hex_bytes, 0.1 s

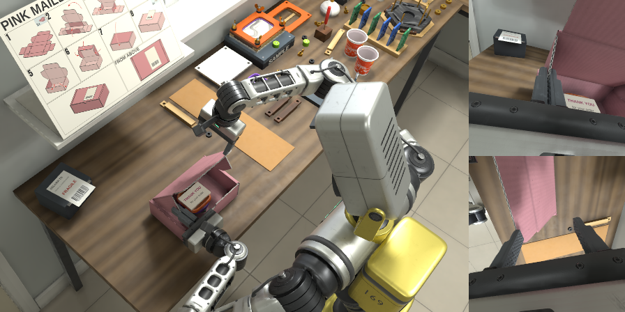R 27 1040 822, -17 97 15, -81 -23 55, 80. L -63 1180 683, -75 7 66, 66 -2 75, 2. Base. Camera 1303, 6 80 59, 100 -8 0

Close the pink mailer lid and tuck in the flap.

94D84A88D82681288945D800800800800800800FFF800800800
